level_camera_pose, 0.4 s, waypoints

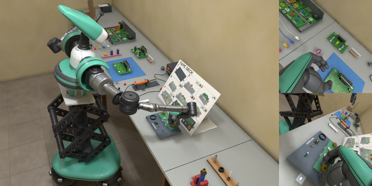R 217 1051 1098, -1 100 0, -51 0 86, 15, tips 15 29 124, 24 58 125, 6 59 125, -10 40 63, -21 40 56. L -228 897 1925, 59 61 -53, -21 -51 -83, 32, tips 15 -24 124, 24 -70 125, 6 -70 125, -10 -40 66, -21 -39 60. Base. Camera 1096, 1 60 80, 100 -2 0
R554763525499600500449500586015t500500500i500500500m500500500r500500500l500500500 L443724731559561447479449417032t500500500i500500500m500500500r500500500l500500500 B500500500

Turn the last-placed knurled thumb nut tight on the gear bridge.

R555763525499600500536500593000t501512497i499494499m499495498r500500496l501501498 Lt500501500m500501500r500500499
